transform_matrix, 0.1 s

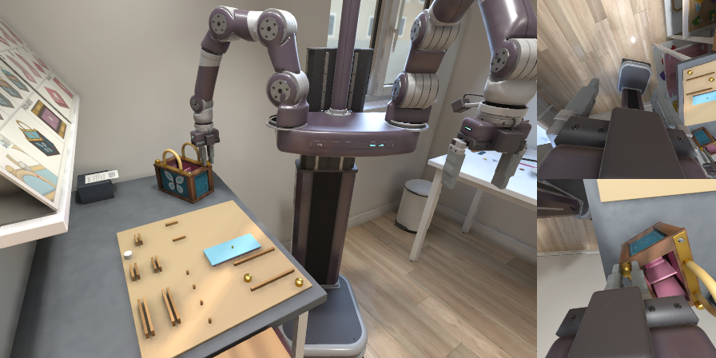R -88 -479 142, 1 1 -100, 60 -80 0, 19. L 425 164 325, 0 0 -100, 0 -100 0, 94. Base. Camera 923 -259 578, -89 2 -45, 1 100 1
right matrix: 0.803 0.596 0.008 -0.088 0.595 -0.803 0.008 -0.479 0.011 -0.002 -1.000 0.142; gripper: 0.019
left matrix: 1.000 0.000 -0.001 0.425 0.000 -1.000 0.001 0.164 -0.001 -0.001 -1.000 0.325; gripper: 0.094
base: 0.000 0.000 0.000

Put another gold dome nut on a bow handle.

right matrix: 0.859 0.512 0.006 -0.088 0.512 -0.859 0.004 -0.480 0.007 0.000 -1.000 0.142; gripper: 0.000
left matrix: 1.000 0.000 -0.001 0.425 0.000 -1.000 0.000 0.164 -0.001 0.000 -1.000 0.325
